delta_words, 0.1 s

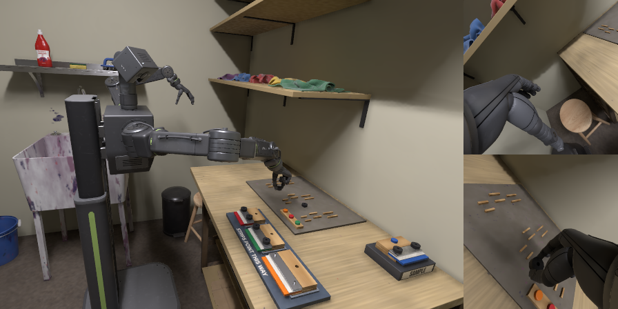R 233 457 979, 0 100 0, 87 0 50, 10, tips 13 23 104, 13 55 105, 6 37 53, -8 35 47, -18 35 43. L -277 187 1530, 0 100 0, -92 0 -40, 81, tips 13 10 103, 18 -89 104, 3 -90 105, -11 -90 102, -24 -88 86. Base. Camera 559, 2 31 95, 100 -6 0

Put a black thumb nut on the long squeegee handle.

R left 1 up 1 away 1 close 10t501513496i502488497m500500500r499501499l500500500 L left 2 away 1 B504497500
